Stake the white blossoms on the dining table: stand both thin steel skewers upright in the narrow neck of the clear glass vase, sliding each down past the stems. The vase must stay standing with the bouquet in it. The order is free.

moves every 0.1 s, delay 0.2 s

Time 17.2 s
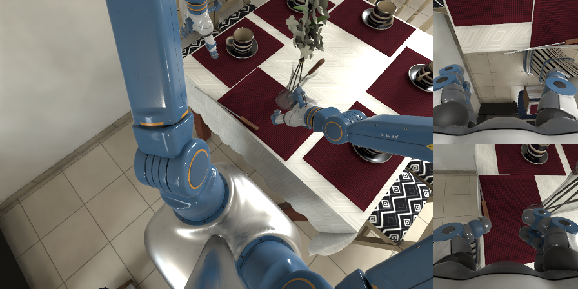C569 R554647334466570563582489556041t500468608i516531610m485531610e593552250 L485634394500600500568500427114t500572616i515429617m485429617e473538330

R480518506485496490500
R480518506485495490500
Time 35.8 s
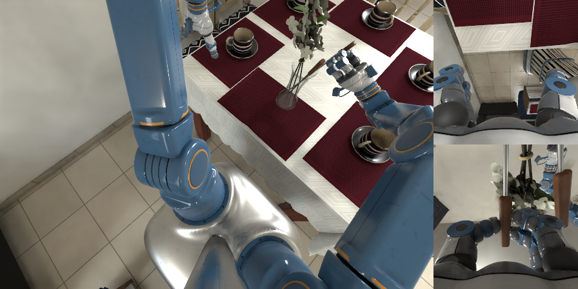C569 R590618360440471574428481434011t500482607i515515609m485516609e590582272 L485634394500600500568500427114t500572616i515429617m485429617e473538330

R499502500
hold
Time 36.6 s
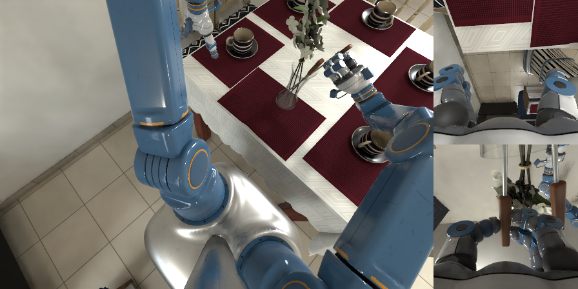C569 R590620360440471574428481434012t500482608i515516610m485517610e590584272 L485634394500600500568500427114t500572616i515429617m485429617e473538330

R501500498t500498499i500503499m500502499
R502500496t500494500i500507500m500506500
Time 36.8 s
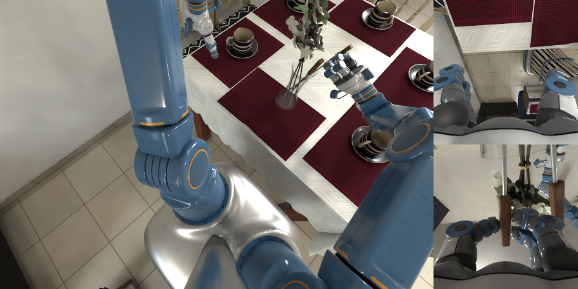C569 R590620360440471574428481434014t500481608i515517610m485518610e590584272 L485634394500600500568500427114t500572616i515429617m485429617e473538330

R505501494t500488500i500512500m500512500
R510501488i500512500
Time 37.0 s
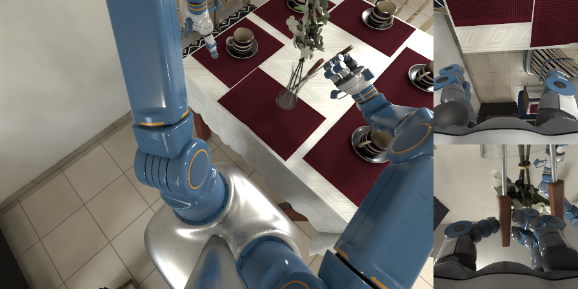C569 R590620360440471574428481434016t500480607i515518609m485519609e590584272 L485634394500600500568500427114t500572616i515429617m485429617e473538330

R515501481t500492500i500509500
R520499474
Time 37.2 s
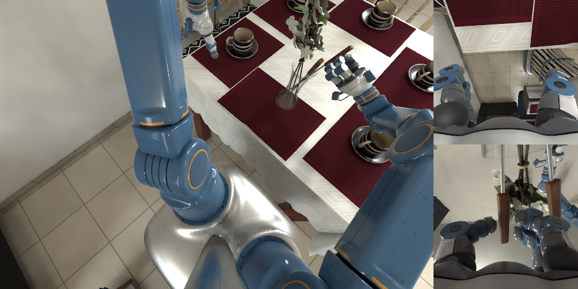C569 R592621358440471574428481434028t500474607i515524609m485524609e591584272 L485634394500600500568500427114t500572616i515429617m485429617e473538330

R523497471
R521497474
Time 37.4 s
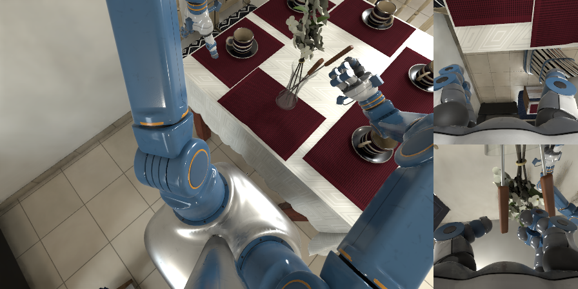C569 R595621353440471574428481434038t500469607i515529609m485529609e593583270 L485634394500600500568500427114t500572616i515429617m485429617e473538330

R517498479
R513501484
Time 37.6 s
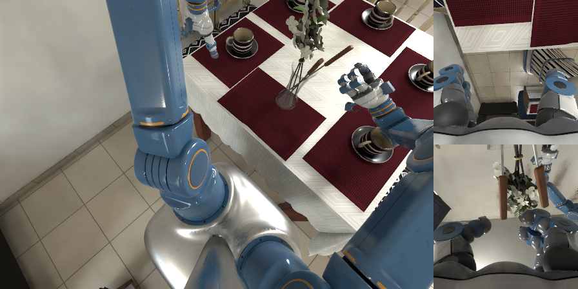C569 R601620347440471574427481434040t500468607i515530609m485530609e596581266 L485634394500600500568500427114t500572616i515429617m485429617e473538330

R509502488
R504500494
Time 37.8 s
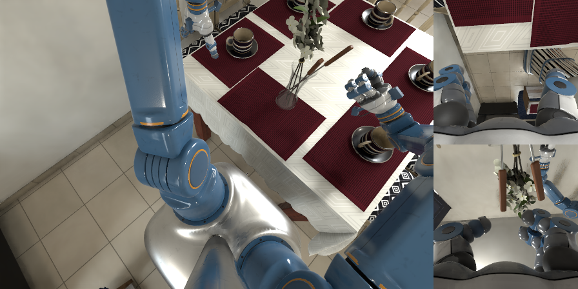C569 R604620342440471574427481434040t500468607i515530609m485531609e598581264 L485634394500600500568500427114t500572616i515429617m485429617e473538330

R501499498
hold
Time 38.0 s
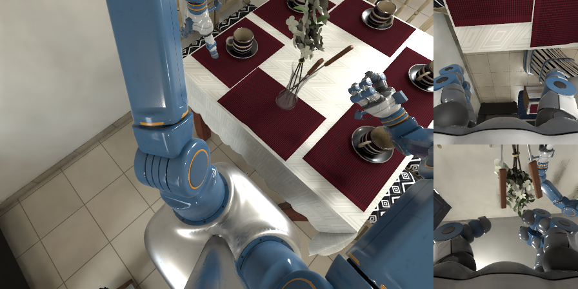C569 R606620340440471574428481434040t500468607i515531609m485531609e599581263 L485634394500600500568500427114t500572616i515429617m485429617e473538330

hold
hold
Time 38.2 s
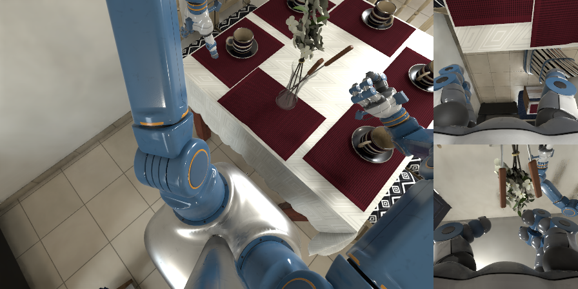C569 R606620340440471574428481434040t500468607i515531609m485531609e599581262 L485634394500600500568500427114t500572616i515429617m485429617e473538330

hold
hold
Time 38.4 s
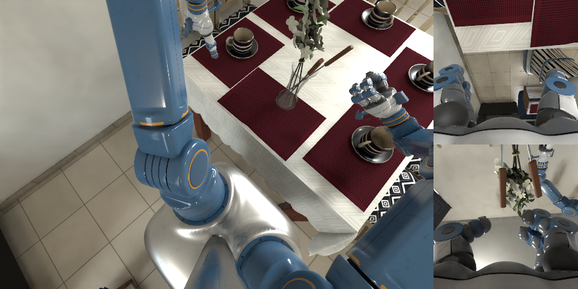C569 R606620340440471574428481434040t500468607i515531609m485531609e599581262 L485634394500600500568500427114t500572616i515429617m485429617e473538330

hold
hold
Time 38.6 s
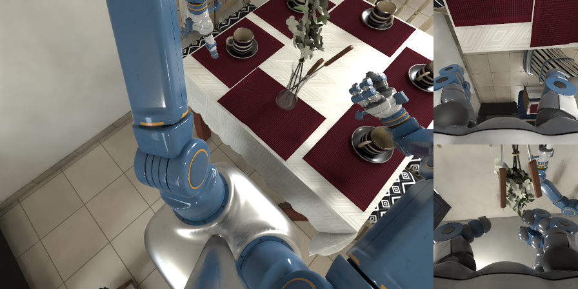C569 R606620340440471574428481434040t500468607i515531609m485531609e599581262 L485634394500600500568500427114t500572616i515429617m485429617e473538330

hold
hold
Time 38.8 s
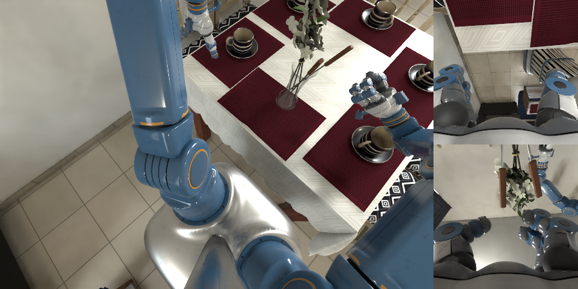C569 R606620340440471574428481434040t500468607i515531609m485531609e599581262 L485634394500600500568500427114t500572616i515429617m485429617e473538330

done
